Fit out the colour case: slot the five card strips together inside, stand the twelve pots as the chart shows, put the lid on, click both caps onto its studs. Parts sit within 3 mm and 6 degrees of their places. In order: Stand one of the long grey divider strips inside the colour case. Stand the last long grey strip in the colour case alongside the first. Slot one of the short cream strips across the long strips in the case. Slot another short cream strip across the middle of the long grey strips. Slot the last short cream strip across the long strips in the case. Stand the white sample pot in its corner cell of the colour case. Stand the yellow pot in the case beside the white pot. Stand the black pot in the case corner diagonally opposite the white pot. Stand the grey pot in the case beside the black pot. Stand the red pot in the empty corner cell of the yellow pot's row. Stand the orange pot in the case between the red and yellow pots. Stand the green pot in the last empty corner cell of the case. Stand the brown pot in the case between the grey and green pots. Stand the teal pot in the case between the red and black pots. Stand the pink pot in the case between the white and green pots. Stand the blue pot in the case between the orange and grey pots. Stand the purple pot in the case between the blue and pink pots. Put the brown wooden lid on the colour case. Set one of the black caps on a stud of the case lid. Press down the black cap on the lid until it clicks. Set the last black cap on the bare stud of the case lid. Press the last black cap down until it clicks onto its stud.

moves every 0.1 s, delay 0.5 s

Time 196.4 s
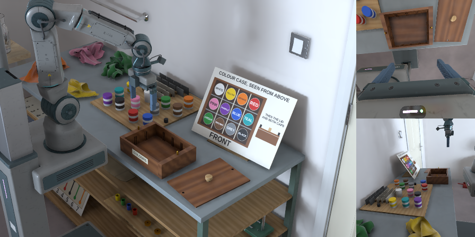C531 R470749691501600500566500425110e389657679

hold
B496500495
B486500482
B472501463
B460502446
R499499498 B451503436
B447503432
R499500499 B448503433
B453503439
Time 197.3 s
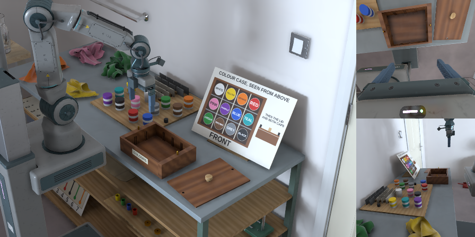C531 R467750684500600500562500422110e385657675

B462502451
B474501467
R502500502 B487501486
B492500504
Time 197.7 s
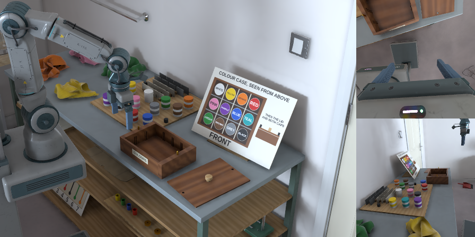C531 R448749654501600500546500411110e367657662

B485500523
R499500501 B472499541
B459498556
B451497566
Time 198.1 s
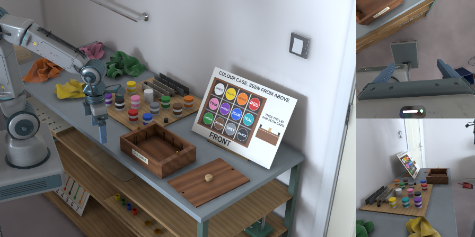C531 R435749639501600500536500407110e356657656

B448497569
B450497567
B455498560
B464498549
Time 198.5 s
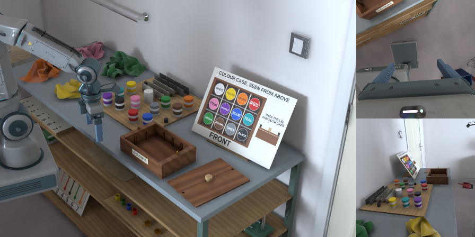C531 R430750643500600500543500410110e350657654

B476499533
B489500515
R502500500
hold
